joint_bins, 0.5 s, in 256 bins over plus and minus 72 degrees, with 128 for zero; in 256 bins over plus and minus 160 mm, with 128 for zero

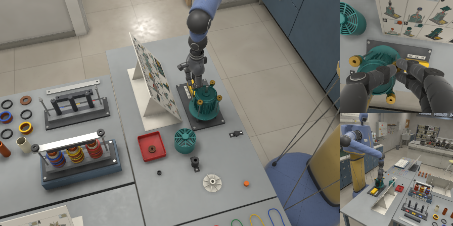R joints 102 55 -124 110 -65 -2 -132, 676 -393 201, 0 0 -100, 9 -100 0, 0, tips 0 -11 176, 15 9 178, -15 9 178. Torso joints 890. Base. Camera 1033 484 1357, -15 -54 -83, -96 27 0

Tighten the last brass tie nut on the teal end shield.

124 130 135 128 123 127 219 0 128 129 127 128 127 127 128 127 127 125 128 128 128
